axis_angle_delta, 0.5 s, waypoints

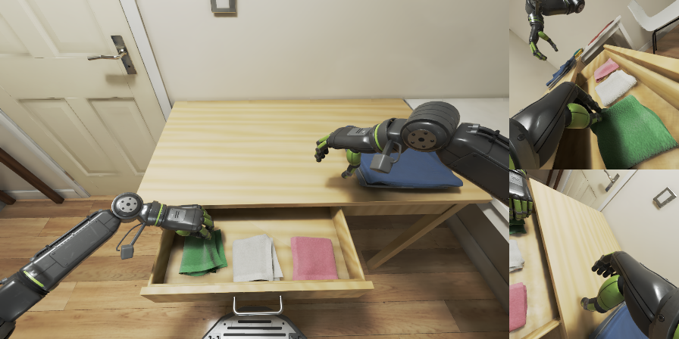R 465 -201 947, 11 1 -99, 71 70 8, 59, tips 15 10 124, 21 84 125, 4 84 125, -13 85 122, -27 87 109. L 361 144 752, 5 -37 -93, 2 93 -37, 0, tips 15 -39 126, 22 -54 126, 1 -52 127, -13 -47 122, -28 -49 110. Base. Head 0 49. Camera 100 0 1347, 66 0 -75, 0 -100 0

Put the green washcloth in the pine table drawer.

right position: 0.0 0.0 0.0; gripper: 5.9; thumb: 0.0 0.0 0.0; index: 0.0 0.0 0.0; middle: 0.0 0.0 0.0; ring: 0.0 0.0 0.0; little: 0.0 -0.1 0.0
left position: 0.0 0.9 0.9; rotation: -1.00 0.00 -0.04 12.1; thumb: 0.4 -4.1 -2.1; index: -0.3 2.3 -1.1; middle: 0.4 1.3 -0.7; ring: 0.0 0.0 0.0; little: 0.0 0.0 0.0
base: 0.0 0.0 0.0
head: -0.1 0.0
